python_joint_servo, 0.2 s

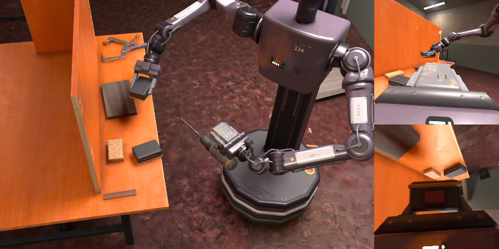R joints 105 128 -120 108 -28 19 57, 398 -525 198, 81 22 -54, -28 96 -2, 74. L joints 55 33 -96 89 4 48 -126, 406 -117 208, -21 -97 11, -98 21 0, 62. Torso joints 591. Camera 1380 408 1423, -56 -39 -73, -58 81 1
right.servo_j([1.832, 2.227, -2.092, 1.894, -0.493, 0.325, 0.987])
right.gripper.move(0.074)
left.servo_j([0.958, 0.574, -1.667, 1.545, 0.063, 0.838, -2.192])
left.gripper.move(0.062)
torso.move(0.591)

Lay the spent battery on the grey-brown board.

right.servo_j([1.893, 2.221, -2.180, 1.781, -0.421, 0.299, 1.007])
right.gripper.move(0.065)
left.servo_j([0.960, 0.577, -1.665, 1.552, 0.064, 0.836, -2.190])
left.gripper.move(0.052)
torso.move(0.590)
